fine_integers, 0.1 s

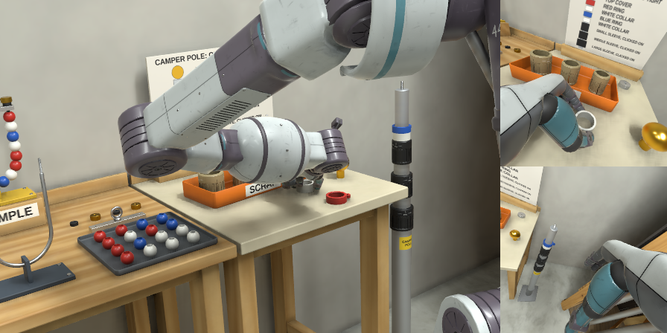R 540 -364 1166, 0 0 -100, 100 0 0, 119, tips 21 -14 152, 30 130 154, 6 130 155. L 708 132 840, 59 -38 -71, -53 -85 1, 24, tips 22 -27 153, 22 -88 154, 9 -54 88. Camera -815 522 1367, 95 -15 -29, -18 -98 -7
53992,-36385,116586,-22195,-22209,31,11900,2127,-1359,15191,2994,12959,15360,574,13027,15451,70827,13206,83965,26111,-7502,10736,2421,2173,-2660,15279,2211,-8848,15442,885,-5392,8751

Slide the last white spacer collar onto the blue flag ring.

53980,-36388,116598,-22192,-22213,27,11900,2124,-1353,15192,2996,12954,15362,572,13023,15453,70813,13204,83984,26111,-7502,10740,915,2270,-4272,14987,2408,-7291,15148,885,-5384,8352
